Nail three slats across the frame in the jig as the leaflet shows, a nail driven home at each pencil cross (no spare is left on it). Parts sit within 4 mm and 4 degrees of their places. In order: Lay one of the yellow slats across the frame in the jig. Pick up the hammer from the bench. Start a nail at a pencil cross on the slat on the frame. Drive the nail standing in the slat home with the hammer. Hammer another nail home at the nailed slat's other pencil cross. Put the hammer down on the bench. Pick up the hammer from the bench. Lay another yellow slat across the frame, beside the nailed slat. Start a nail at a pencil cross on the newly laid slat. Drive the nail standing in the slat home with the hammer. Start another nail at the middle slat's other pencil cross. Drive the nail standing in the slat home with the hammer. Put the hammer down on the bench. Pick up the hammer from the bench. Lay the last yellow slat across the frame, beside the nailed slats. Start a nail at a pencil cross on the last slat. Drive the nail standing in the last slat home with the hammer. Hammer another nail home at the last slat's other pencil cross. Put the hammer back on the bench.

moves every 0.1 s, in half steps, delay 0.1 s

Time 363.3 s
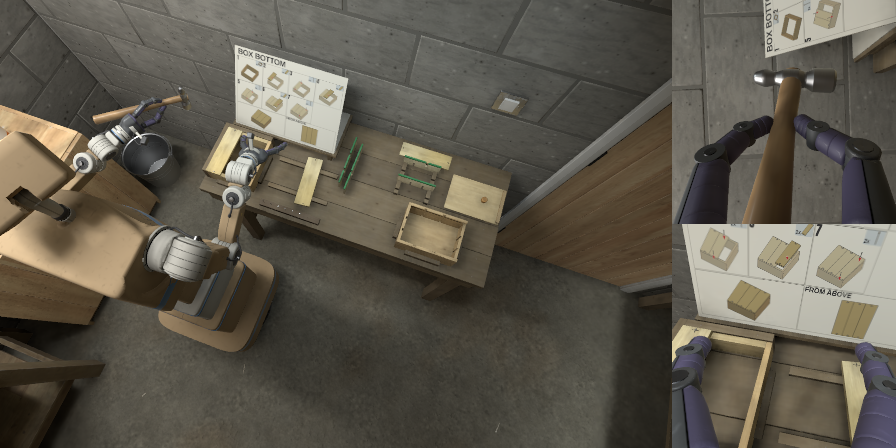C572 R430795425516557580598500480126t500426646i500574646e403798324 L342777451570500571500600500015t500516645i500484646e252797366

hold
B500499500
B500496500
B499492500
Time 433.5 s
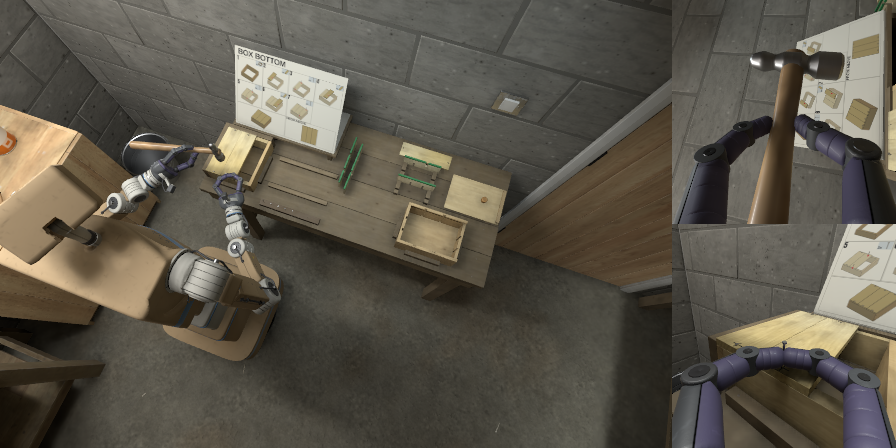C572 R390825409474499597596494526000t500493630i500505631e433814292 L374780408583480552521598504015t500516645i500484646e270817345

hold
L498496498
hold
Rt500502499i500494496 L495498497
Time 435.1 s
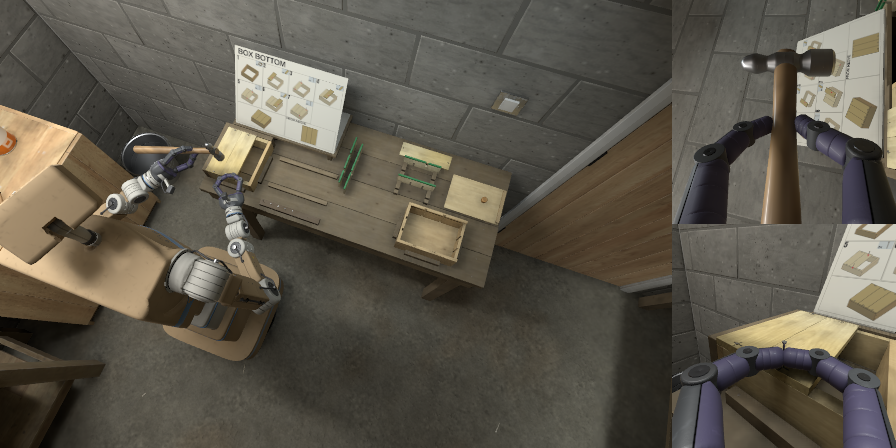C572 R390825408474499597596494526000t500493630i500505631e433814292 L373781407583478552523597505015t500516645i500484646e269817344

hold
hold
hold
hold
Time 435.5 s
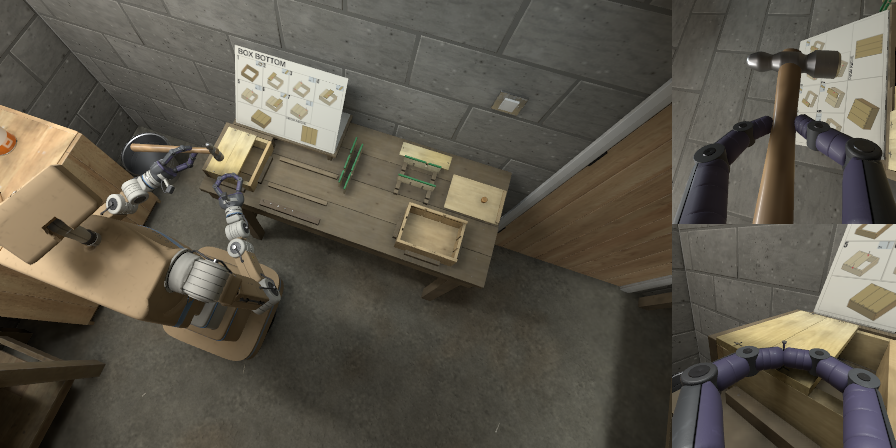C572 R390825408474499597596494526000t500493630i500505631e433814292 L373781407582478552524597504015t500516645i500484646e269817344

R498498498
hold
hold
hold
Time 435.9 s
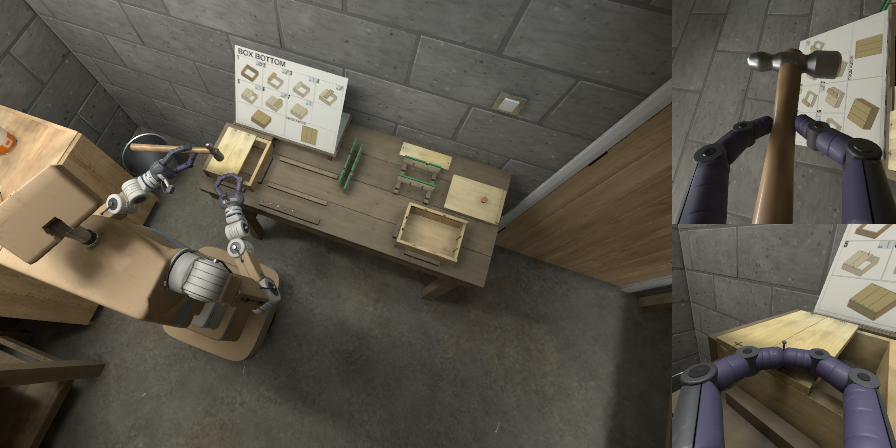C572 R390825408474500597596494526000t500493630i500505631e433814292 L373781407582478552524597504015t500516645i500484646e269817344

hold
hold
hold
Ri500495496
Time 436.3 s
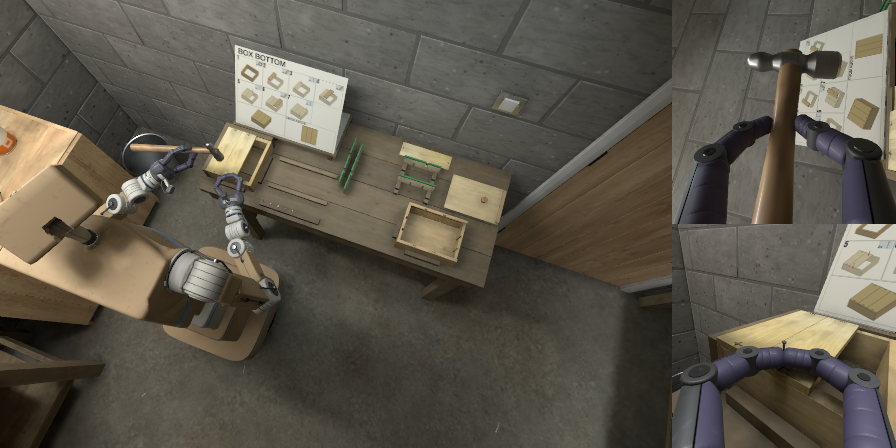C572 R390825408474500597596494526000t500493630i500505631e433814292 L373781407582478552524597504015t500516645i500484646e269817344

Rt500501499i500497498
Rt500499500i500500499
Rt500497500i500503500
Rt500495500i500505500
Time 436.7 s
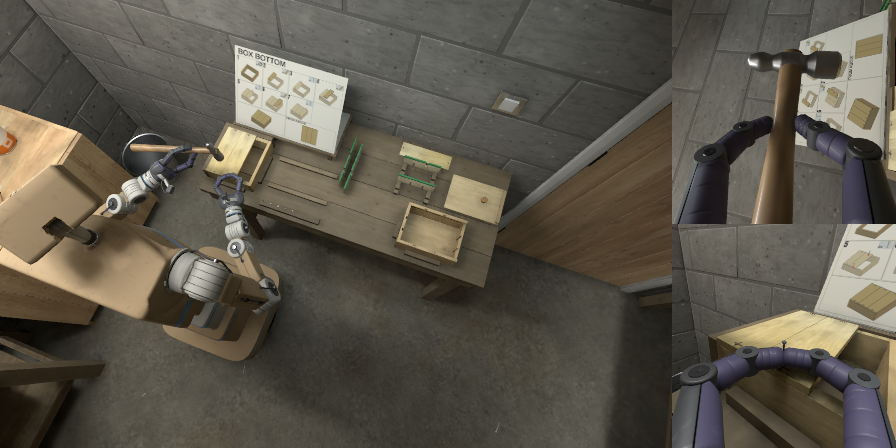C572 R390825408474500597596494526000t500493630i500505630e433814292 L373781407582478552524597504015t500516645i500484646e269817344

Rt500493500i500508500
Rt500492500i500510500
Ri500507500
Rt500497500
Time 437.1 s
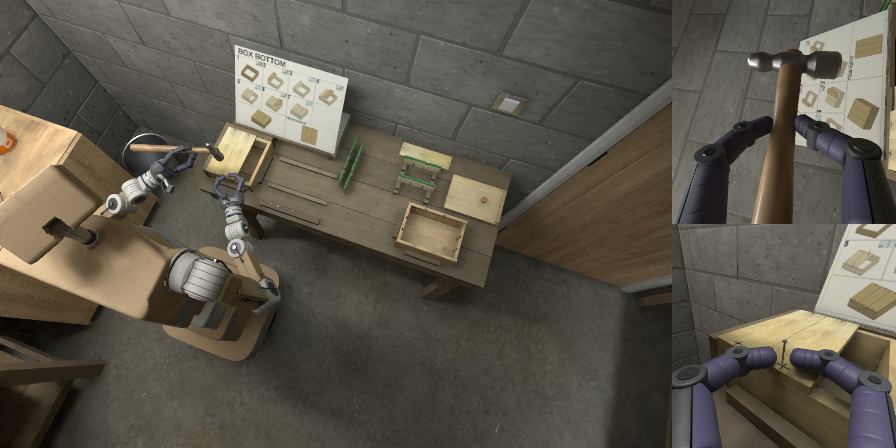C572 R390825408474500597596494526013t500485630i500514630e433814292 L373781407582478552524597504015t500516645i500484646e269817344

hold
hold
Rt500501500i500499500
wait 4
R498496500
hold
hold
R499496496
R503498486
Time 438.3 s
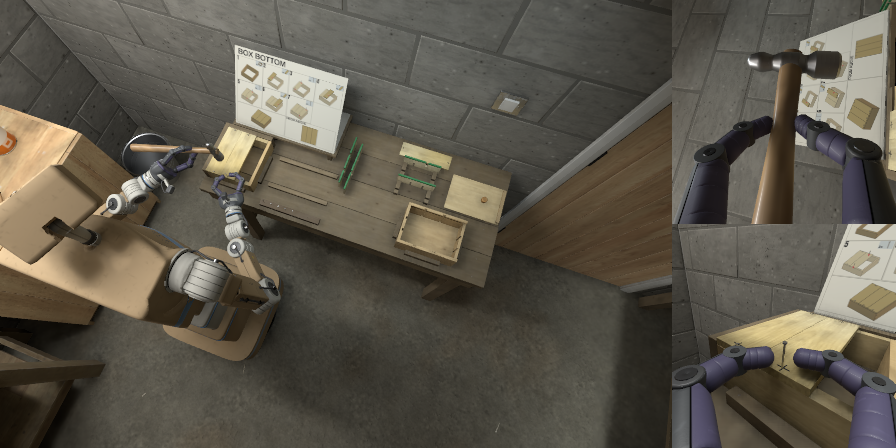C572 R390825409474500597596494526015t500484630i500515630e433814292 L373781407582478552524597504015t500516645i500484646e269817344

R506498475
R511492470498496500500
R515486469494492499500
R522478468488486497500
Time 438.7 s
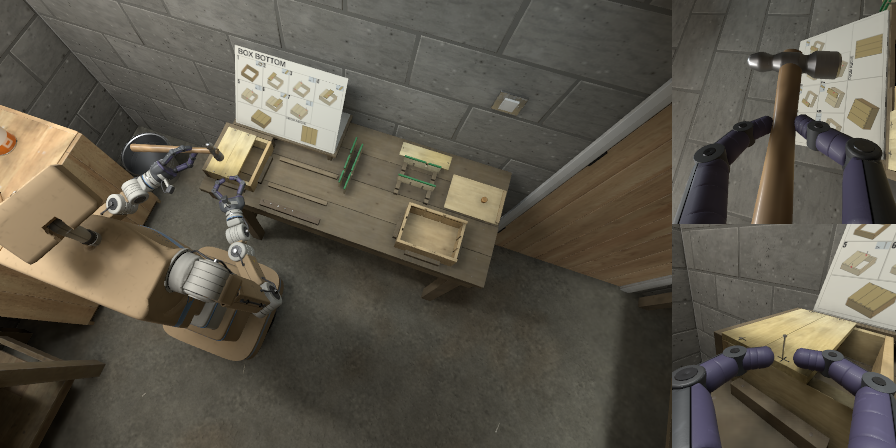C572 R391824404473501596596494527015t500484630i500515630e436813288 L373781407582478552524597504015t500516645i500484646e269817344

R526472469482480496500
R528468469480478497500
R528470469480476497500
R528470469482476496500
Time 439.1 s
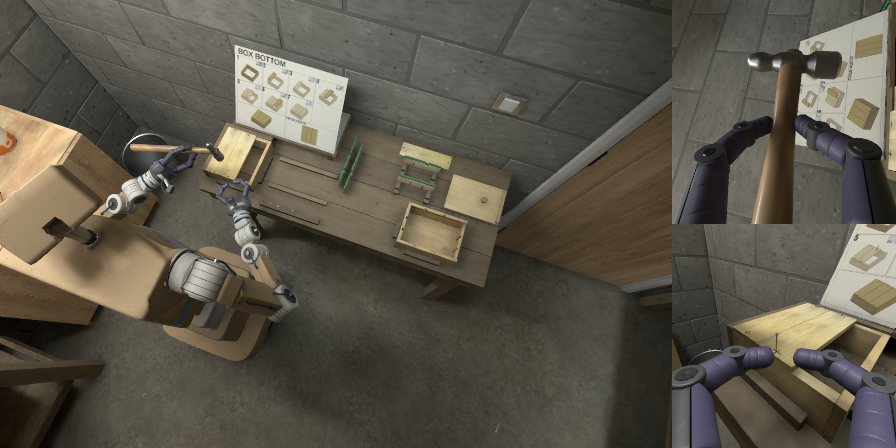C572 R396820398461512591592496539015t500484630i500515630e451804285 L373781407582478552524597504015t500516645i500484646e269817344

R527470471482478496500
R517480481488486497500
R503492495
hold
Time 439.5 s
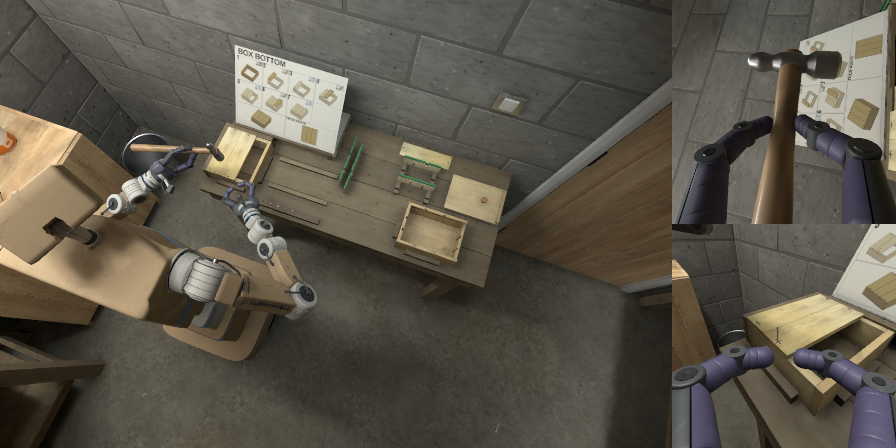C572 R401815392449524583585500552015t500484630i500515630e465792285 L373781407582478552523597504015t500516645i500484646e269817344

hold
hold
hold
L479510520500500492500
L462522539497502485500
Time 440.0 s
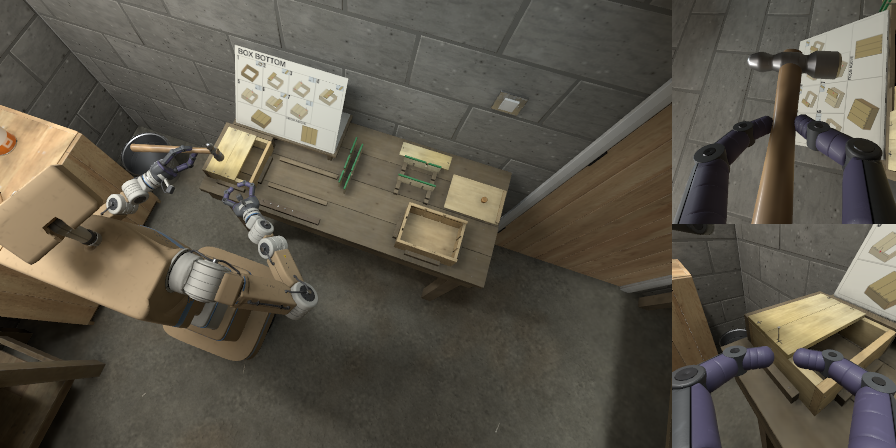C572 R401815392449524583585500553015t500484630i500515630e465792286 L373781407582478552523597504015t500516645i500484646e269817344

L469516530497502487500
L486502509
hold
hold
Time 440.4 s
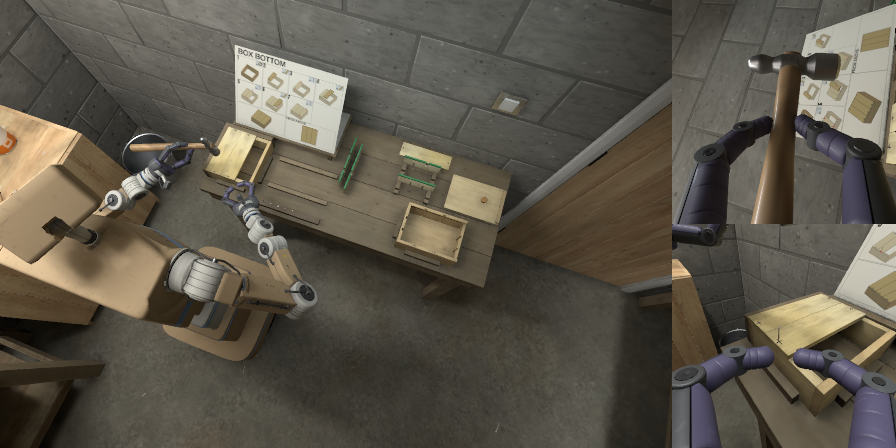C572 R401815392449524583585500553015t500484630i500515630e465792286 L368784413581473552530595502015t500516645i500484646e265816346

hold
L501518496501500504500
L511626472501500531500
L516698450499500549500
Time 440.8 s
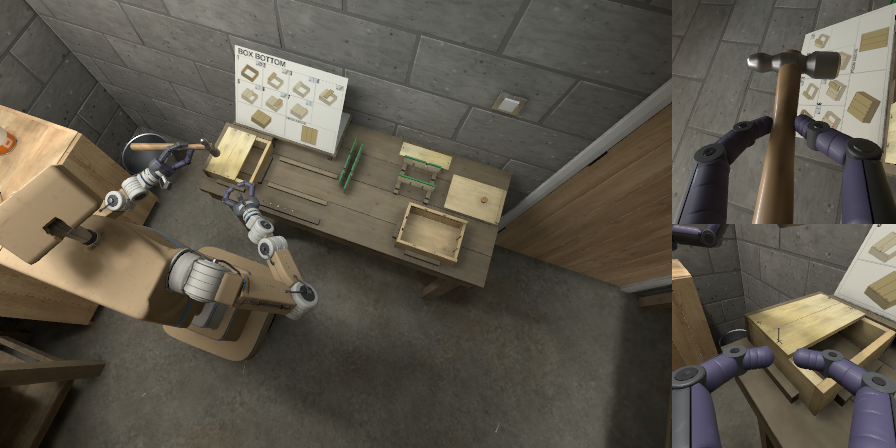C572 R401815392449524583585500553015t500484630i500515630e465792286 L368786413581474552529596503015t500516645i500484646e264816346

L501540486500500510500
L486338534501500461500t500474487i500538476
L483330537499500459500i500535478
L492452508499500487500
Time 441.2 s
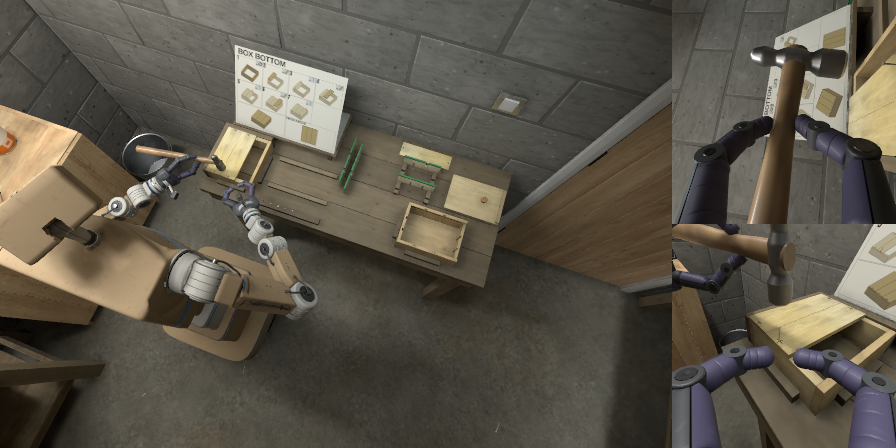C572 R401815392449524583585500553015t500484630i500515630e465792286 L369793411583479552523597503015t500517645i500484646e264816344

L509614471500500527500
L516698448501500549500
L499542485502500511500
L483338537501500459500
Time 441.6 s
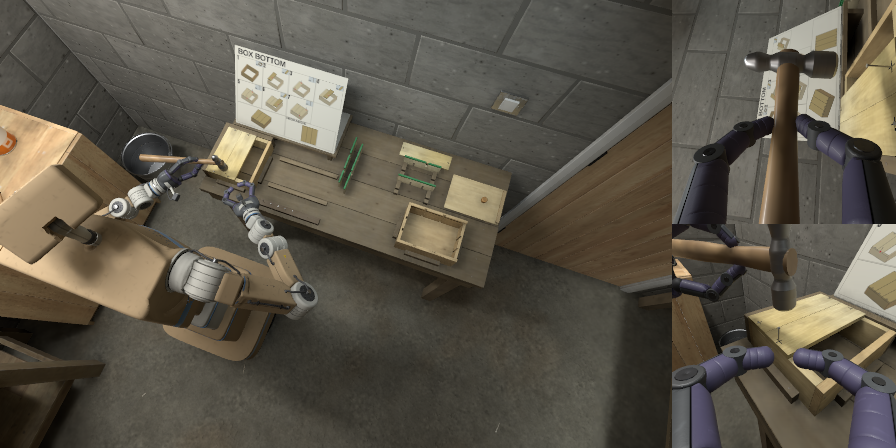C572 R401815392449524583585500553015t500484630i500515630e465792286 L370808407585490552511599502015t500517646i500485645e263816341

L485332540499500459500t500471485i500534480
L494454507500500490500
L509616469500500529500
L516698448501500549500
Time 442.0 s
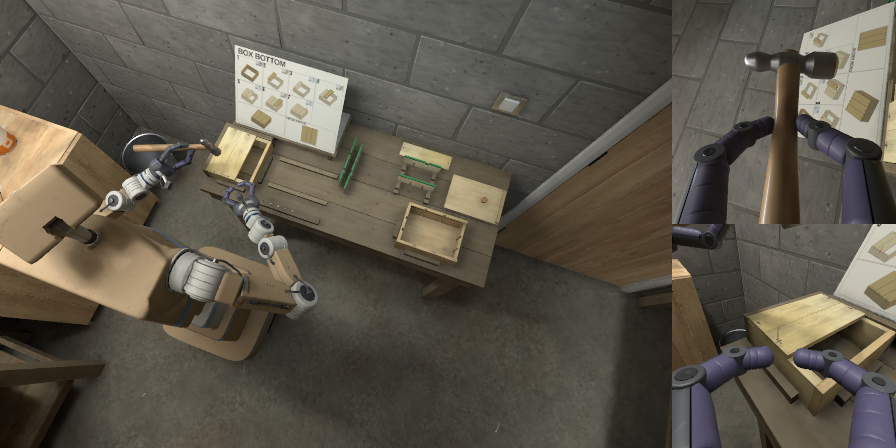C572 R401815392449524583585500553015t500484630i500515630e465792286 L368786413581475552528596503015t500517646i500485645e265816345

L499542485500500510500e490498498
L483336537499500459500i500537478
L485330540500502457500i500534479
L494448509501502486500i500536478
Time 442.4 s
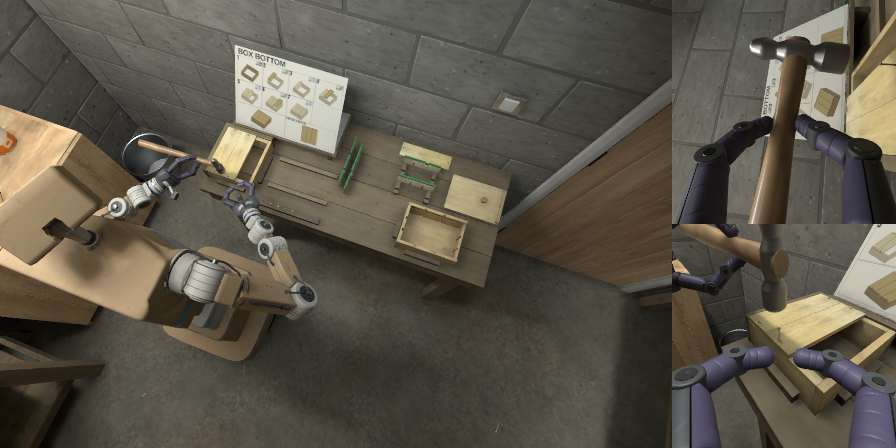C572 R401815392449524583585500553015t500484630i500515630e465792286 L369794411583480553523597502016t500517645i500484646e264816344

L507614471502500529500
L514698448501498549500
L501540486500500508500
L485334538499500459500
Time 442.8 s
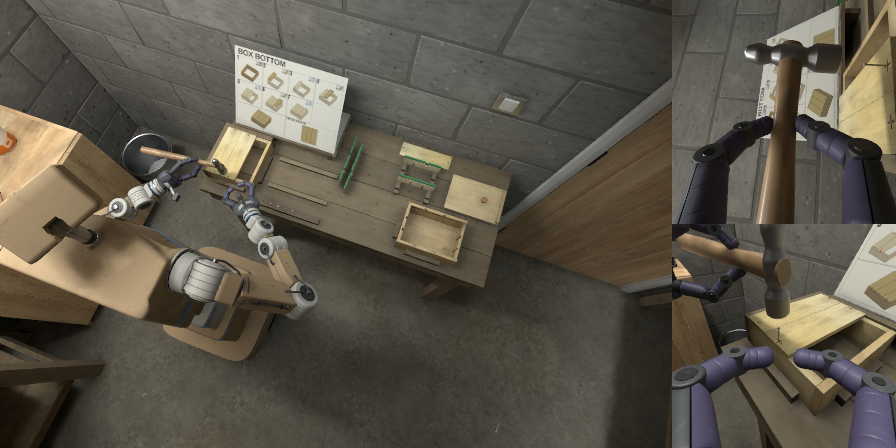C572 R401815392449524583585500553015t500484630i500515630e465792286 L370809407585490552510599503016t500516645i500484646e262815341

L485334540499500461500
L492452508501500488500
L507614471500500527500
L516696448501500549500
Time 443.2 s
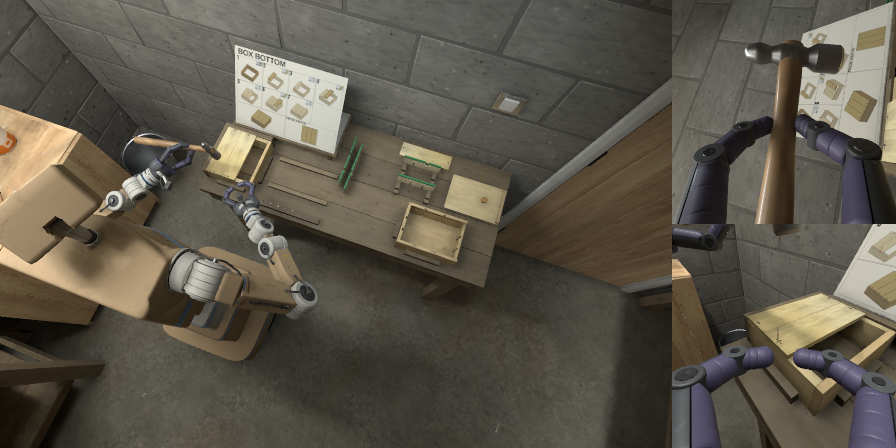C572 R401815392449524583585500553015t500484630i500515630e465792286 L368789412582476552526596503015t500517645i500484645e264816343

L502544484500500510500
L483330537499500459500
L483332539499502459500
L491430514
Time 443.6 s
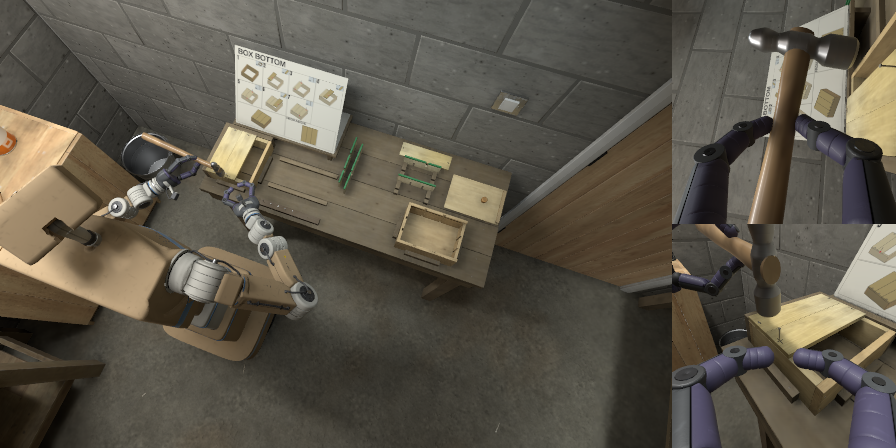C572 R401815392449524583585500553015t500484630i500515630e465792286 L369793411583479552523597502016t500517645i500484646e264816343

L496486499501500494500
hold
L498496498
hold
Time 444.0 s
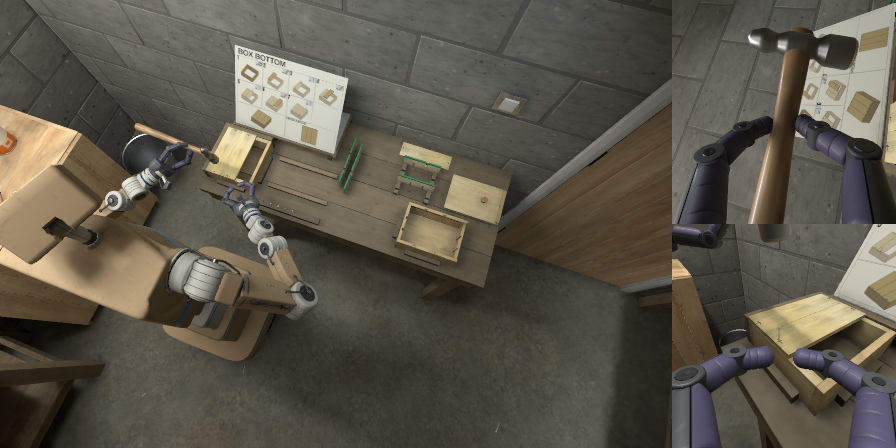C572 R401815392449524583585500553015t500484630i500515630e465792286 L368785413581473552530595503016t500517645i500484646e265816345

L500496502498500498500
L504496511489502495500
L507498524481504494500
L509500531477504493500
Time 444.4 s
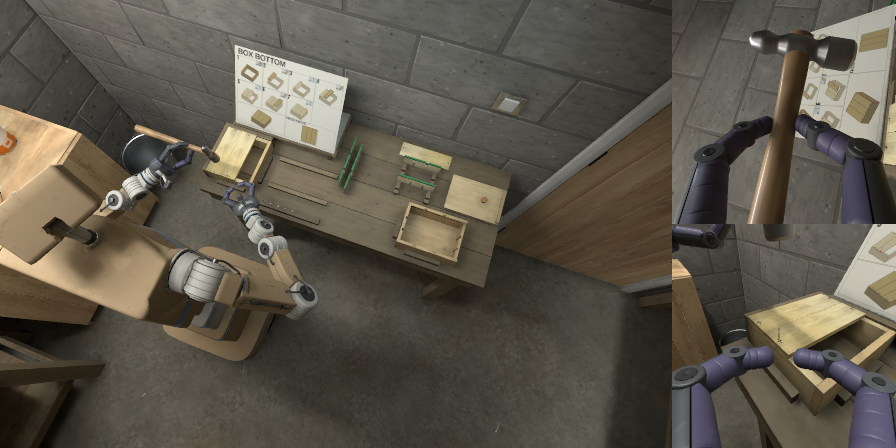C572 R401815392449524583585500553015t500484630i500515630e465792286 L368785414581474552531595499016t500517645i500484646e266816346

L507500530477504495500
L504498517484502496500
hold
hold
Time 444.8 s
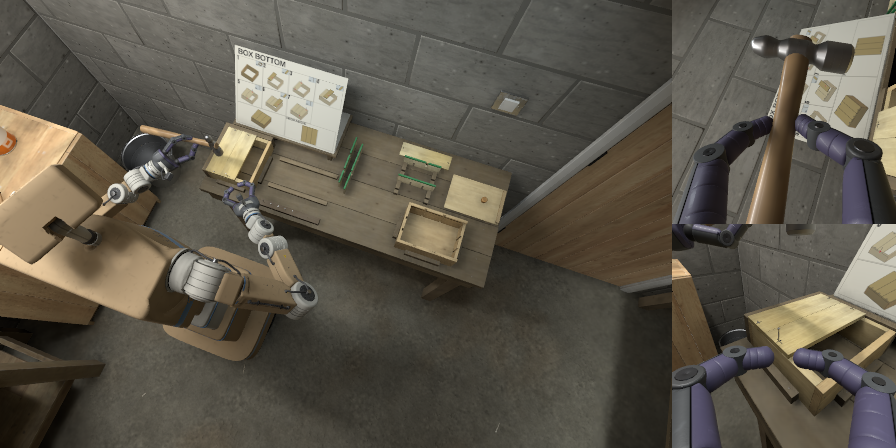C572 R401815392449524583585500553015t500484630i500515630e465792286 L370786420582479554534593484016t500517645i500484646e269816350

hold
hold
L497516493502500502500
L501624467510500529500
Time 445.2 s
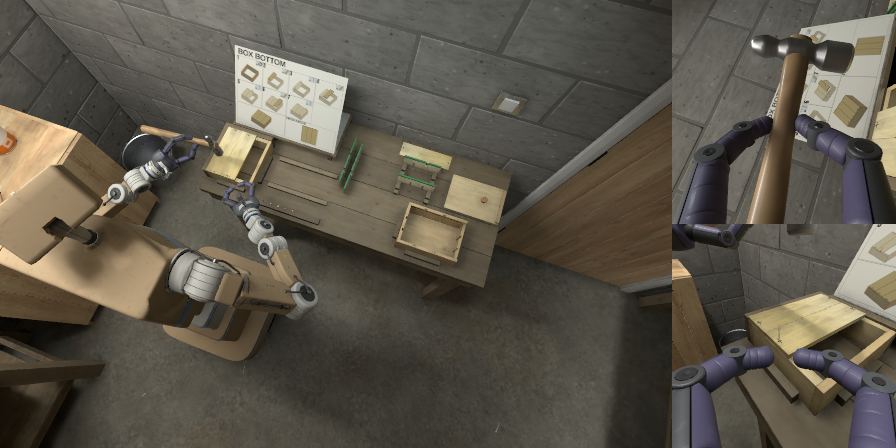C572 R401815392449524583585500553015t500484630i500515630e465792286 L370786420582479554534593484016t500517645i500484646e269816350

L502700447516500549500
L497542485504500509500
L495338538486500462500i500538476e523500542
L497332540486500462500i500536478
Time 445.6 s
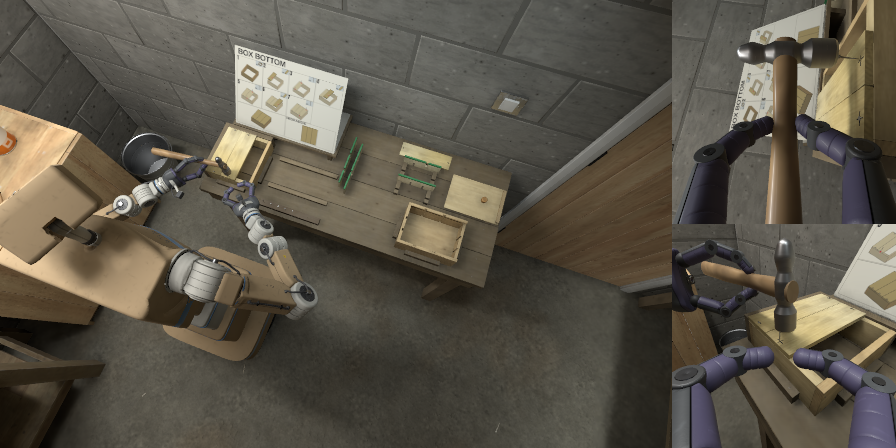C572 R401815392449524583585500553015t500484630i500515630e465792286 L371807414584490553519598490015t500517646i500485645e265816345

L496448509496500489500
L499618467510500527500
L500698445516500547500
L497544485504500509500
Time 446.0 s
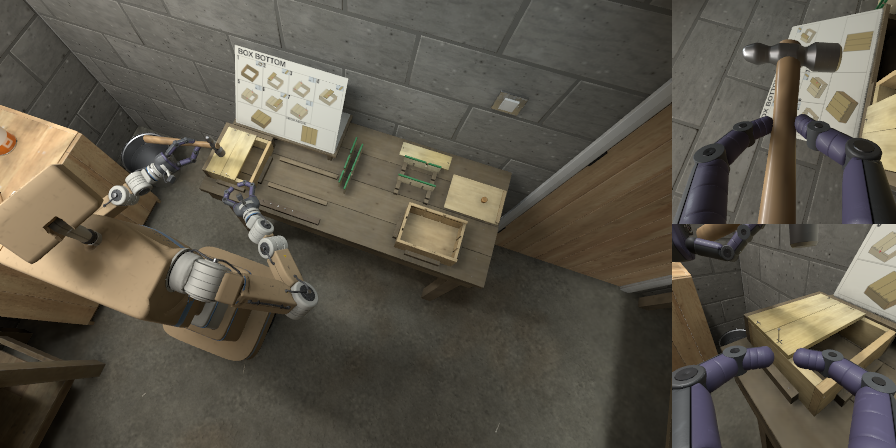C572 R401815392449524583585500553015t500484630i500515630e465792286 L371804415584489554520597489015t500517645i500485645e265816345

L497336540489502460500
L496332542486502462500
L496450507496500489500
L497614467508500527500
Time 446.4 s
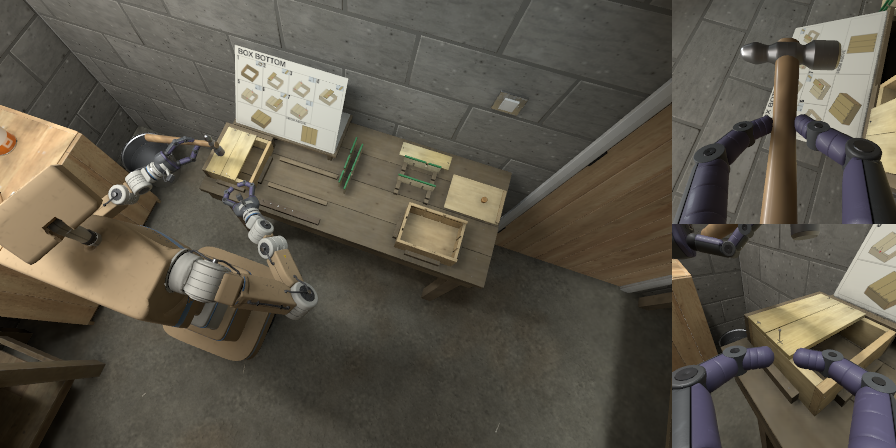C572 R401815392449524583585500553015t500484630i500515630e465792286 L371787420582481554532593484015t500517645i500485645e269816350

L498698446516500545500
L497538487505500507500
L497334540489500460500
L496330542486500462500
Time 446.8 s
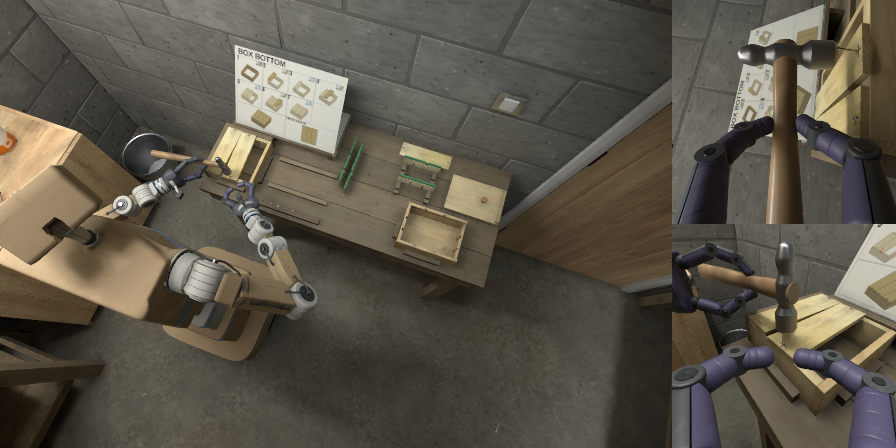C572 R401815392449524583585500553015t500484630i500515630e465792286 L370808414584490553518598490015t500517646i500485645e265816345

L496446509496500489500
L499614467510500527500
L500698447516500545500e466498461
L497536487503500507500
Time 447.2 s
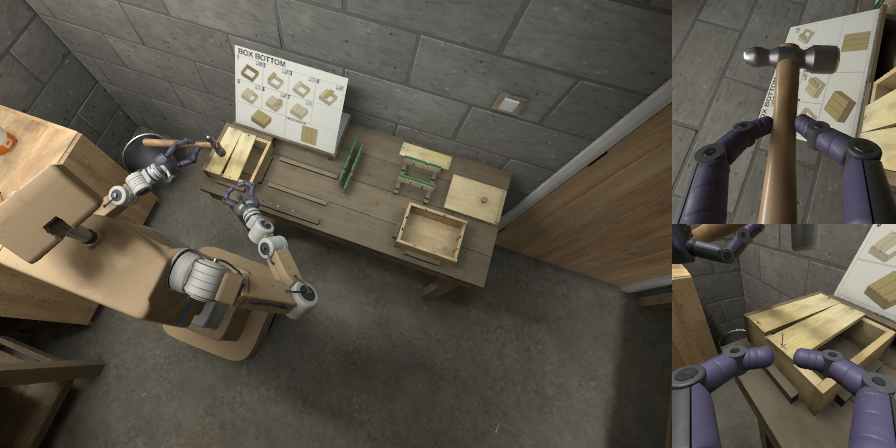C572 R401815392449524583585500553015t500484630i500515630e465792286 L371798417583486553524596487015t500517645i500485645e267816347

L495334540487500460500
L497332540488500462500
L497434514495500485500
L497488497
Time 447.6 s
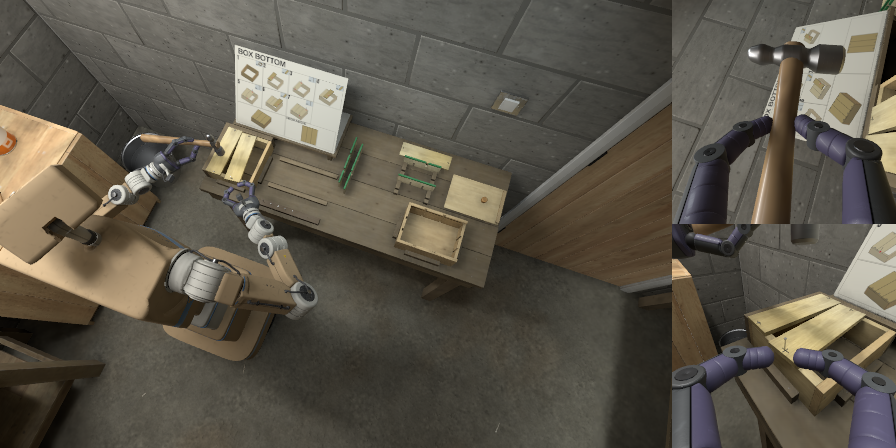C572 R401815392449524583585500553015t500484630i500515630e465792286 L370787420582481554532593485015t500517645i500485646e268816350

L497492495501500496500
hold
L498496500
R498500502498500500500t500494500i500507500
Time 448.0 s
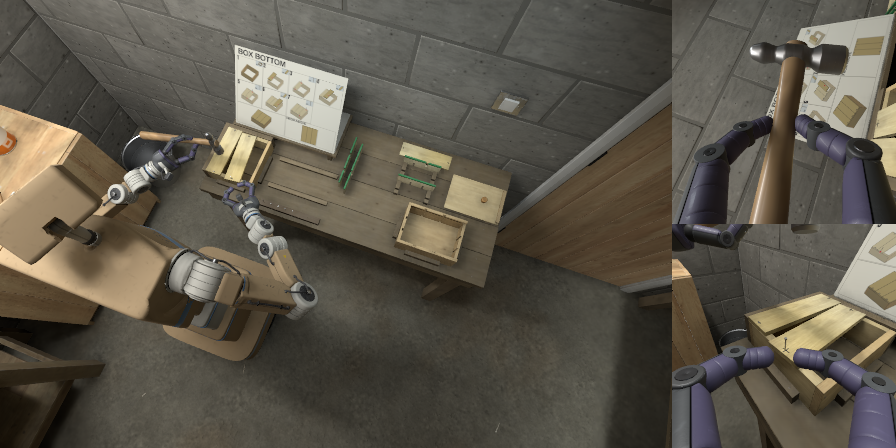C572 R401815392449524583585500553015t500484630i500515630e465792286 L370786420582480554534593484016t500517645i500484646e269816350

R496512516491506496500
R497526532484512490500
R495534540480514487500t500498500
R495534540480514489500
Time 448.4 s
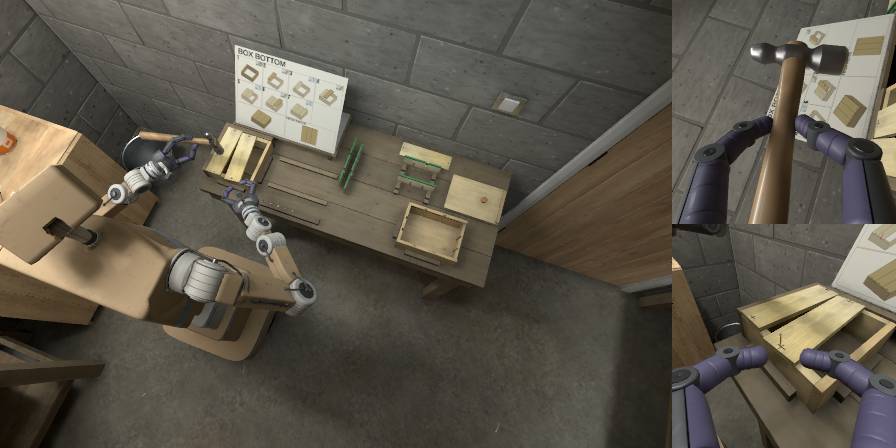C572 R401818396453531583587500549026t500478630i500521630e464794290 L370786420582479554534593484016t500517645i500484646e269816350

R496530528485510493500
R494522515493506496500
R494518507
R495516503
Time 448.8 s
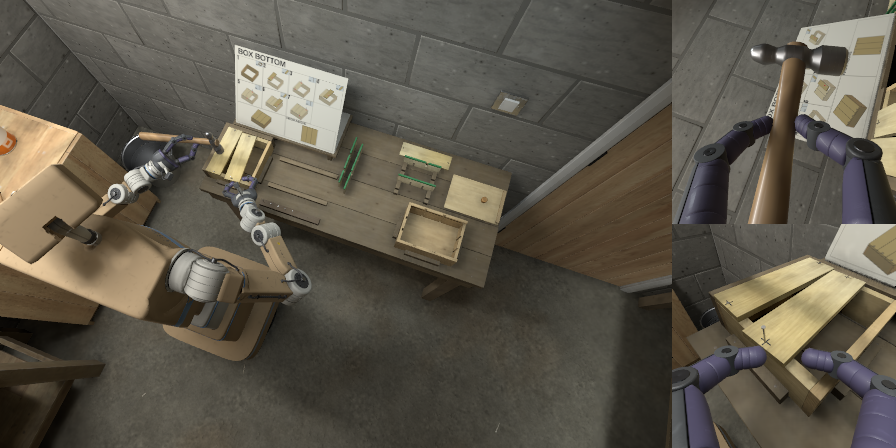C572 R401826403461542582591500542028t500478630i500522630e459798297 L370786420582479554534593484016t500517645i500484646e269816350

R496508501
hold
hold
hold
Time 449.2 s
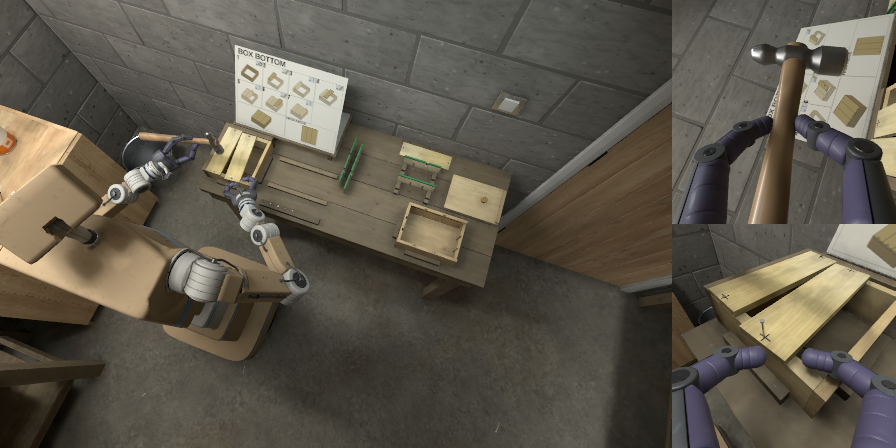C572 R400828403462542582591500542028t500478630i500522630e458800297 L370786420582479554534593484016t500517645i500484646e269816350

R498498500
R496502501
R493502505
R491502504
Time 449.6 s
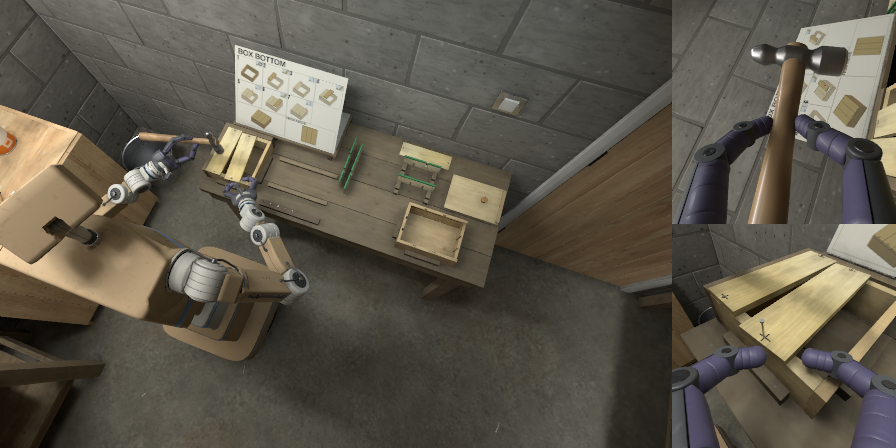C572 R400829404462542582591500542028t500478630i500522630e458800298 L370786420582479554534593484016t500517645i500484646e269816350

R489500504
R489498502
R489496502
R489496502
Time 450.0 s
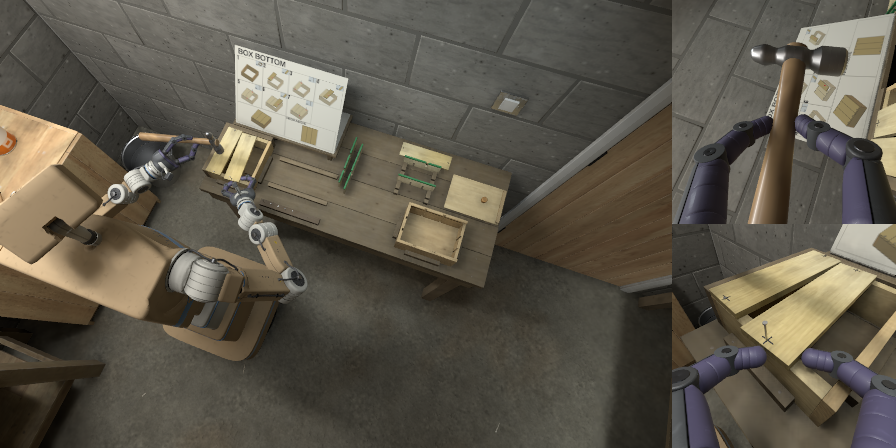C572 R398829405462542582591500542028t500478630i500522630e456801299 L370786420582479554534593484016t500517645i500484646e269816350

R489498504
R489498502
R489496502e500500510
R490496500
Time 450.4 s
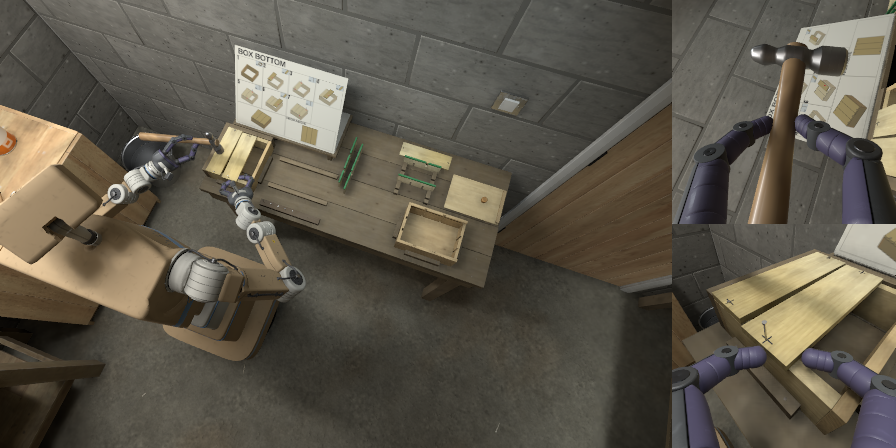C572 R396829406462542582591500542028t500478630i500522630e454802300 L370786420582479554534593484016t500517645i500484646e269816350

R492498500
R494498501
R494496501
hold
